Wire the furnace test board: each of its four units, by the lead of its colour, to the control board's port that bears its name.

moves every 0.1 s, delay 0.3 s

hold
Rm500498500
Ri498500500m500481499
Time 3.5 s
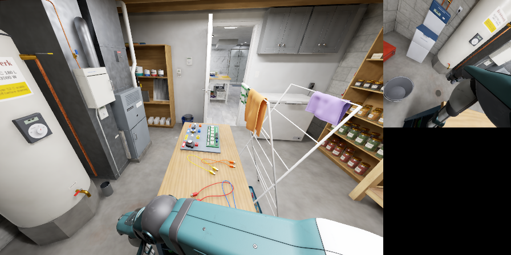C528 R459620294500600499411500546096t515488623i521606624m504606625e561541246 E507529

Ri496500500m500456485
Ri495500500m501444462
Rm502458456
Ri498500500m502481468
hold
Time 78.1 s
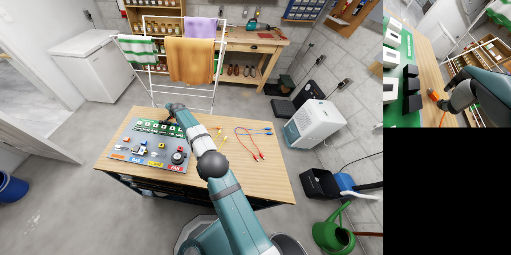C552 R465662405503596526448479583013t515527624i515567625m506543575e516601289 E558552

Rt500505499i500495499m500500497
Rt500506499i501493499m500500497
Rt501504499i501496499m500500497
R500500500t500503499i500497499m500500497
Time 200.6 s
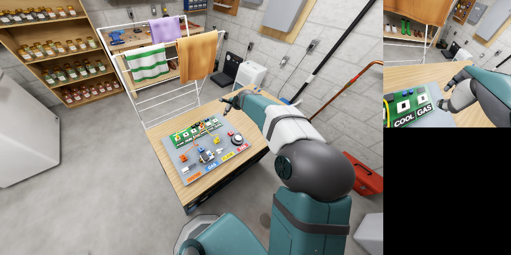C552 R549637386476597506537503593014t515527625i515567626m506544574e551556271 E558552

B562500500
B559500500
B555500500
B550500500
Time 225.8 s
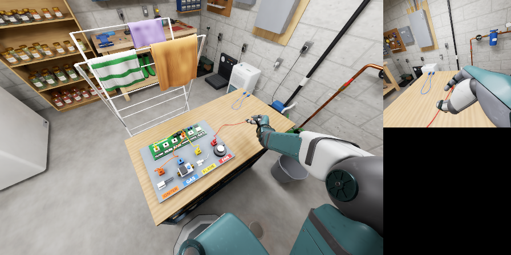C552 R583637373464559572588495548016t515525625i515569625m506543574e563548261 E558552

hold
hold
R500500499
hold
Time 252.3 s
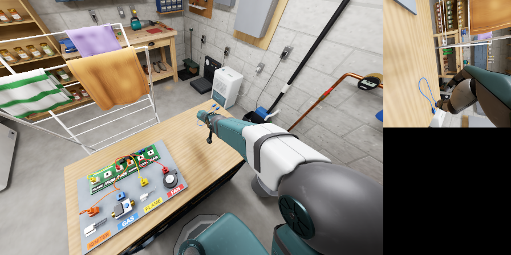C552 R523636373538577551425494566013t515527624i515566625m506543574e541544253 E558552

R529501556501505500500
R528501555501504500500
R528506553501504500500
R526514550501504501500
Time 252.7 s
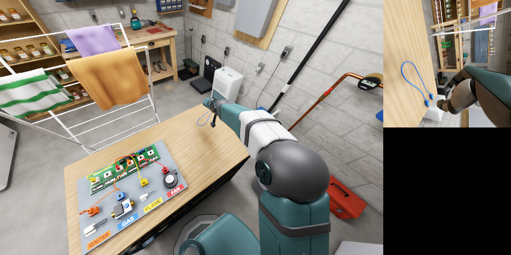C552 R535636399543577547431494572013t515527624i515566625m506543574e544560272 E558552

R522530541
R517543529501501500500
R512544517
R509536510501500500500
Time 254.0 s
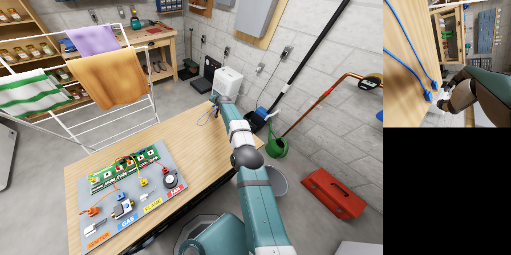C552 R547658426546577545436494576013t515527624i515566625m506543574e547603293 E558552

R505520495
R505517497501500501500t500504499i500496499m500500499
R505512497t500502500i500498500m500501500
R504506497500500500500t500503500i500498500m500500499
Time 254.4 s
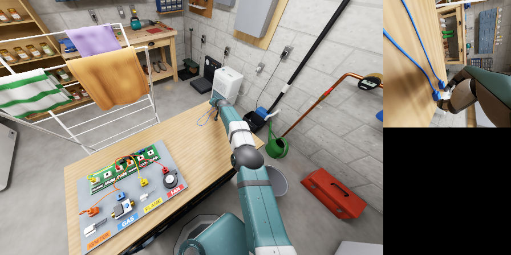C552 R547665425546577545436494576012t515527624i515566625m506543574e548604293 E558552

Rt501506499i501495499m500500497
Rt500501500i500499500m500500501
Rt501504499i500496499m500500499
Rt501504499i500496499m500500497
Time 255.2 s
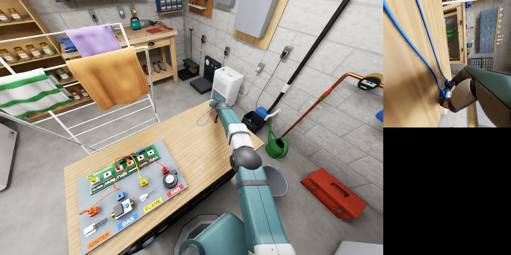C552 R548669425546577545436494577003t515534623i516560624m506543571e548607294 E558552

Rt500501500i500499500
Ri500498499
hold
Rt501502500
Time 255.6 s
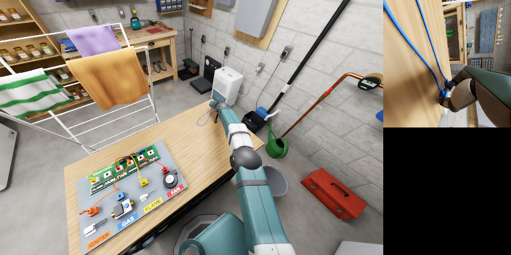C552 R548669425546577545436494577003t515534623i516560625m506544568e548607294 E558552

hold
R504490497t501505499i500496499
R504473497500500501500i501495499m500501498
R506455496501502503500
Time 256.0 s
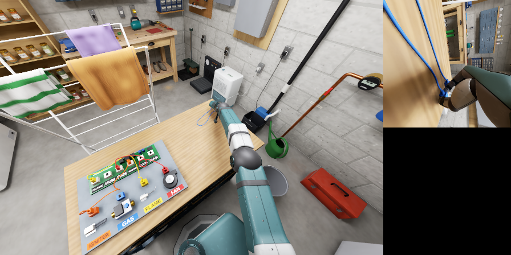C552 R548669425546577545436494577002t515534624i516560625m506543568e548607294 E558552

R509443496501504505500m500501498
R514442497500508509500t501505499i501495499m500500498
R521448497500513515500m500500498
R528463497501517520500
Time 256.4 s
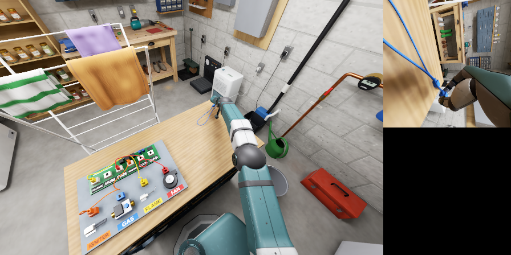C552 R549652425545578544439491579002t515535624i516559625m506545566e549597292 E558552

R532481496502520523500t500506498i500494498
R533495496503521524500
R534499496503521524500
R534500495503520524500
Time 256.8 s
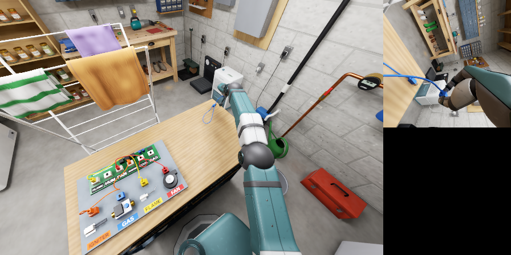C552 R557636426532588535463477590002t515535624i516559625m507545564e553595292 E558552

R534501495504520524500
R534501494504520524500
R534500494505520524500
R535501494505520524500
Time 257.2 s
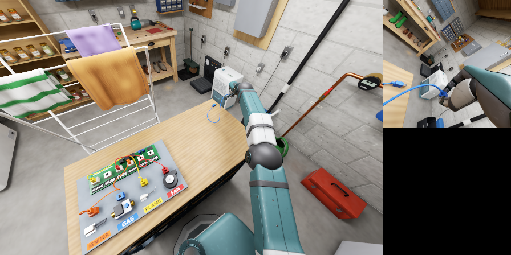C552 R569636425510594533502467594002t515535624i516559625m507545564e559594291 E558552

R534502494505520524500
R534502494505520525500
R534501494506520525500
R535501494507520524500
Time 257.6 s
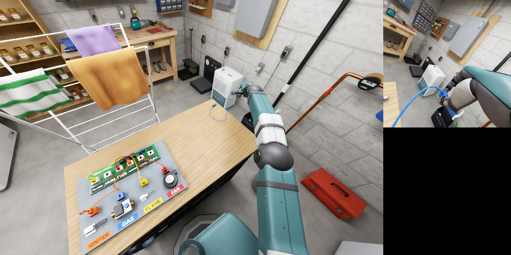C552 R579636425491592538536467587002t515535624i516559625m507545564e563592290 E558552

R534502494507520524500
R533502494507519524500
R531502494507517522500
R527502494506514518500
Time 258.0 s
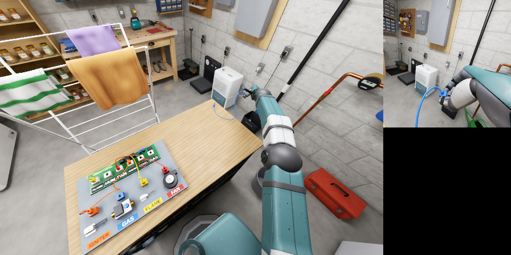C552 R591636425473581552569480569002t515535624i516559625m507545564e568592289 E558552

R520502494505510514500
R514502495503506508500
R509501496501503504500
hold
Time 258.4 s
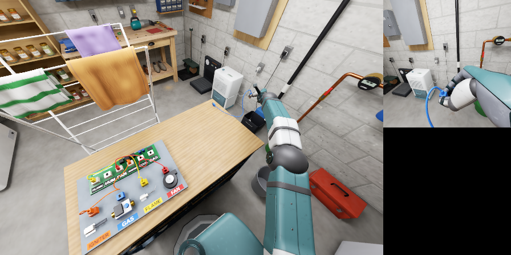C552 R600636425464566566587498549002t515535624i516559625m507545564e572592288 E558552

hold
R504500496
hold
hold
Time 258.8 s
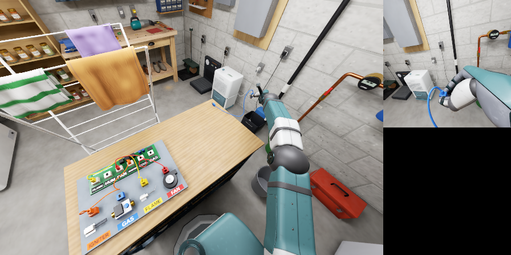C552 R602636425464563568589502546002t515535624i516559625m507545564e573593288 E558552

R505501495
R506501494
R507500493
R506500494
hold
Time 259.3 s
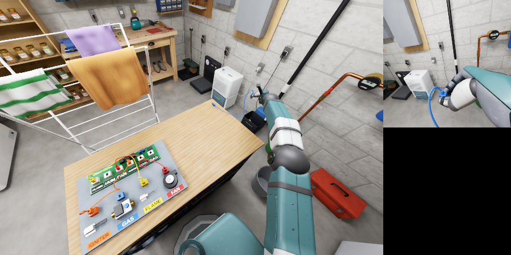C552 R603637424464563568589502545002t515535624i516559625m507545564e573593287 E558552

hold
hold
B497500500
B492500500
B484500500
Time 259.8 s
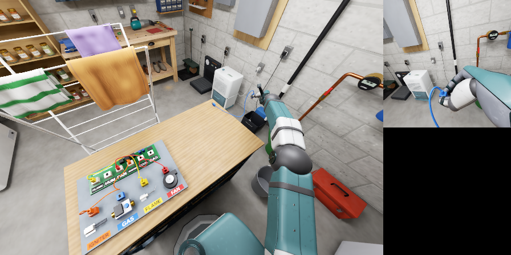C552 R603637423464564568589502545002t515535624i516559625m507545564e573591287 E558552

Rt502506499 B477500501
B471500502
B465500502
B459500502
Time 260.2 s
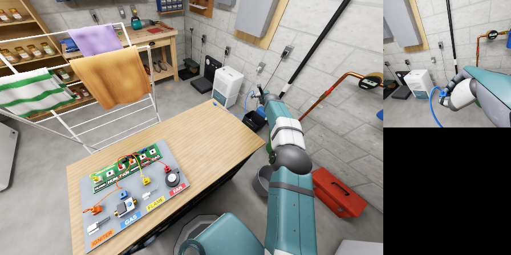C552 R603637423464564568589502545002t515535624i516559625m507545564e573591287 E558552

B453500503
B448500503
B443500503
B439500503
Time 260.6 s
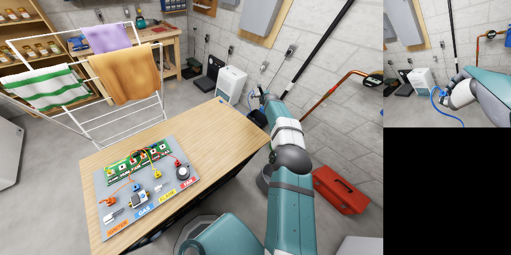C552 R603637423464564568589502545002t515535624i516559625m507545564e575591288 E558552

B435500504
B431500503
B429500503
B427500504
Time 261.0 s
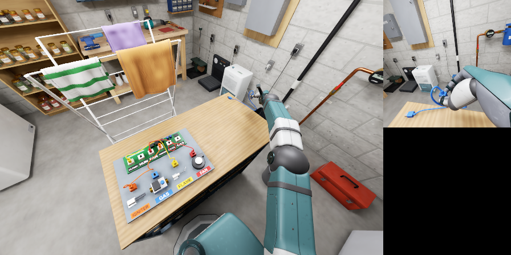C552 R602637425464564568589502546002t515535624i516559625m507545564e572594290 E558552

B426499504
R501499499 B425500504
B425500502
B426500502
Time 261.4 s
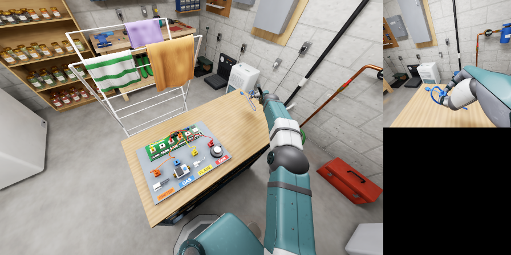C552 R603637425464563568589502546002t515535624i516559625m507545564e575594292 E558552

B427500504
Rt500507498 B428499504
B431499504
B434500502
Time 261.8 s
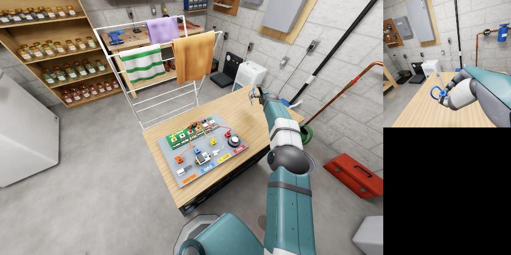C552 R603637425464563568589502546002t516535624i516559625m507545564e575594292 E558552

B437500501
B441500502
B446500503
B451500502
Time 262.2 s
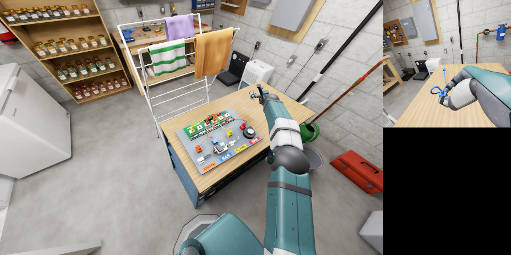C552 R603637425464563568589502545002t515535624i516559625m507545564e575594292 E558552

B457500502
B463500502
B469500502
B475500502
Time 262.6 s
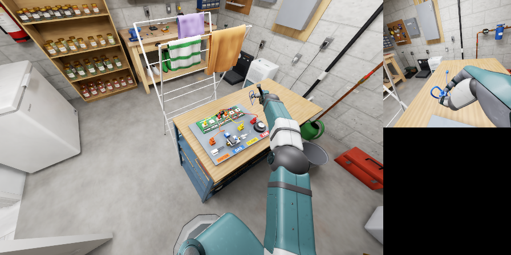C552 R603637425464563568589502546002t515535624i516559625m507545564e572594290 E558552

B482500501
B489500500
hold
hold
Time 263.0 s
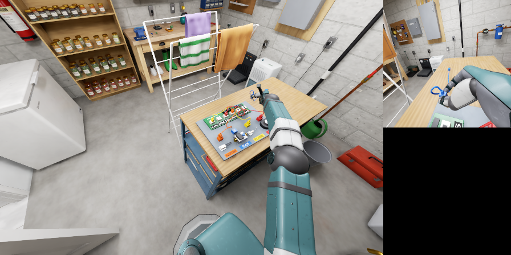C552 R603637425464563568589502546002t515535624i516559625m507545564e573594291 E558552

hold
hold
R493513498501500501500
R487528497502499501500
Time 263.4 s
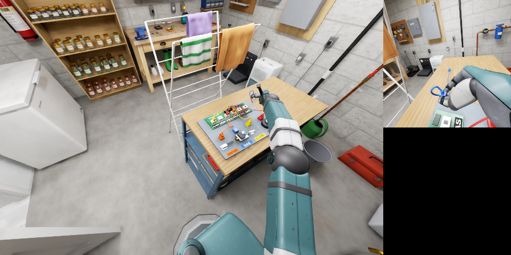C552 R603637425464563568589502546002t515535624i516559625m507545564e572594290 E558552

R488534497502499501500
R493531498
R498519499
hold
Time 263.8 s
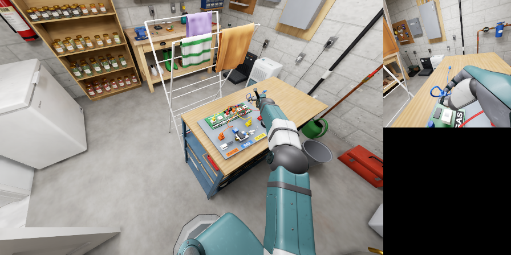C552 R599646424463562569589502546002t515535624i516559625m507545564e571593290 E558552

hold
hold
R500500500
R499500500
R498500500
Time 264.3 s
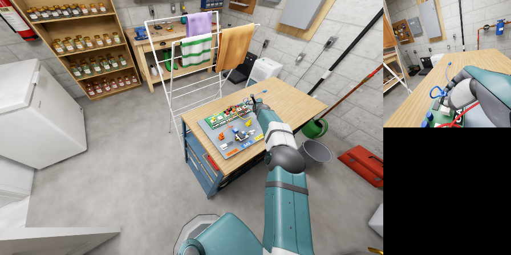C552 R598651424462561569589502546002t515535624i516559625m507545564e570595291 E558552

R497500501
R497500502
R497500502501500500500
R498500501
R499500501500500500500
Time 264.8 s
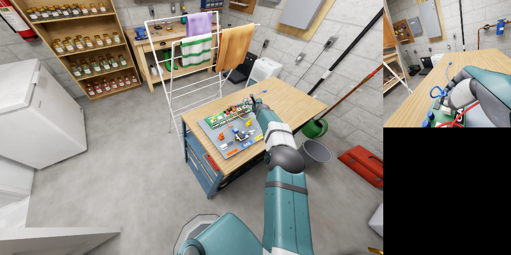C552 R597651425462561569588502547002t515535624i516559625m507545564e570596291 E558552

hold
hold
R501499499
R502500498
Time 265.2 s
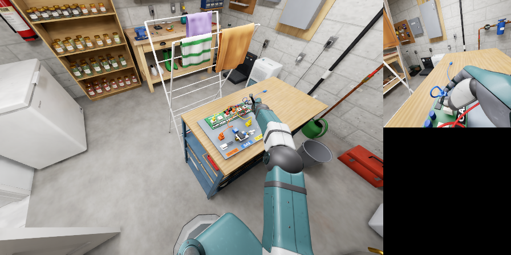C552 R597651425462561570588502547002t515535624i516559625m507545564e570596291 E558552

R503503496499500499500
R503505496498499498500
R502505498
R501505500
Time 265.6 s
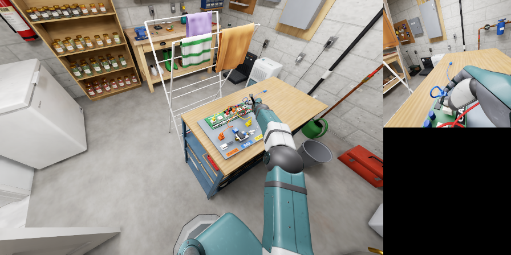C552 R597651425462561569588502547002t515535624i516559625m507545564e570596291 E558552

R500505500
R500504500
R500504499
R500504500
